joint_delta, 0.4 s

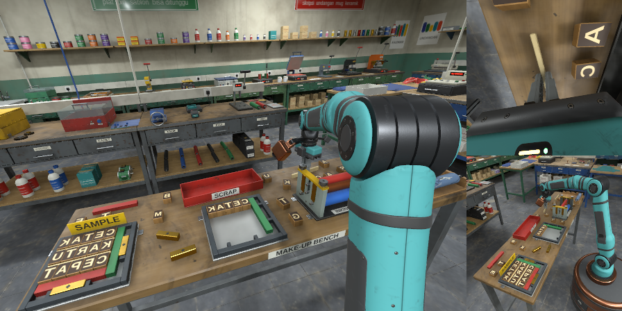R joints 34 16 92 0 72 -123, 677 -415 25, 0 0 -100, -100 1 0, 7. Camera 71 209 498, 82 -37 -43, -43 -90 -5

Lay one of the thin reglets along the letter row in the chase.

R499492484500524501493
